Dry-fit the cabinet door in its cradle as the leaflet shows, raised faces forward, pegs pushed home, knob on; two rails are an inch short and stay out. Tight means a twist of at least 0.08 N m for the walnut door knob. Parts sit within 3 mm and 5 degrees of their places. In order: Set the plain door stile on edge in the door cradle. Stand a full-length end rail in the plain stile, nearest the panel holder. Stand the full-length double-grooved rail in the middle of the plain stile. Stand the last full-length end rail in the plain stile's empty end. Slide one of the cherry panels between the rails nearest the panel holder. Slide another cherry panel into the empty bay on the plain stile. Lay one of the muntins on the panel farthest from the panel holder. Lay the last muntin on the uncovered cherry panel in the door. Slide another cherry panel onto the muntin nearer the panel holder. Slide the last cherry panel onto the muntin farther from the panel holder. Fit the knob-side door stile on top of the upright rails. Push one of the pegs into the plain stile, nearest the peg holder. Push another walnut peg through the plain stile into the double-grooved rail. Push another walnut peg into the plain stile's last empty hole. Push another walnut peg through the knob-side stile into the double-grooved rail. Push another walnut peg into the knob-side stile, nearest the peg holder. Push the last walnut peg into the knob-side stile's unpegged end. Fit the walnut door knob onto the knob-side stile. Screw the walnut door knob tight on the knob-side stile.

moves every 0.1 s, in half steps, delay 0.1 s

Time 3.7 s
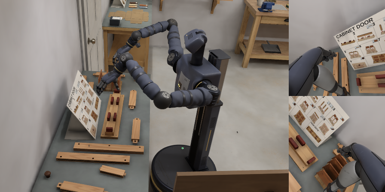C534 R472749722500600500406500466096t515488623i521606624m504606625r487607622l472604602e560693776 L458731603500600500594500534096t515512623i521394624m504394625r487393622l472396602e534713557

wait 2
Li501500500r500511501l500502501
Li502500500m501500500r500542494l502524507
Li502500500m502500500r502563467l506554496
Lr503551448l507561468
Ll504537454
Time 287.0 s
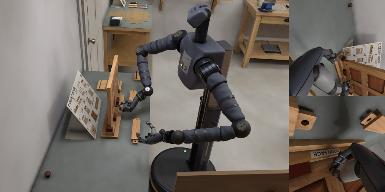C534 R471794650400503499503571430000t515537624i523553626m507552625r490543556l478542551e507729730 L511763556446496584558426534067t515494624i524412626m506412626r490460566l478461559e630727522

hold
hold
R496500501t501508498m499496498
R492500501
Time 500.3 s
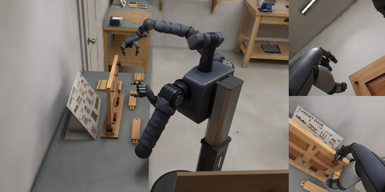C534 R488703670499600500400499502061t515509624i524584625m506584625r490540566l479539560e586676696 L494728603400498503498600500040t515491624i515416626m507456574r490460566l478461559e512776530

hold
hold
hold
hold
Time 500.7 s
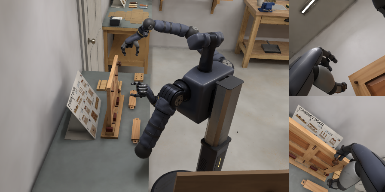C534 R488703670499600500400499502061t515509624i524584625m506584625r490540566l479539560e586676696 L494728603400498503498600500040t515491624i515416626m507456574r490460566l478461559e512776530

hold
hold
hold
hold
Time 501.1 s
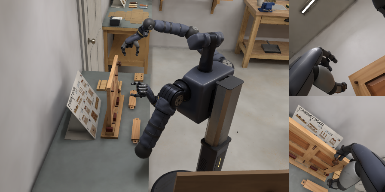C534 R488703670499600500400499502061t515509624i524584625m506584625r490540566l479539560e586676696 L494728603400498503498600500040t515491624i515416626m507456574r490460566l478461559e512776530

hold
hold
hold
hold
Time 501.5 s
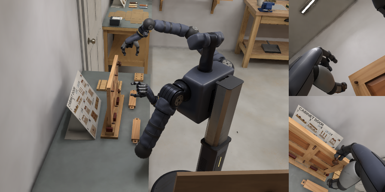C534 R488703670499600500400499502061t515509624i524584625m506584625r490540566l479539560e586676696 L494728603400498503498600500040t515491624i515416626m507456574r490460566l478461559e512776530

done
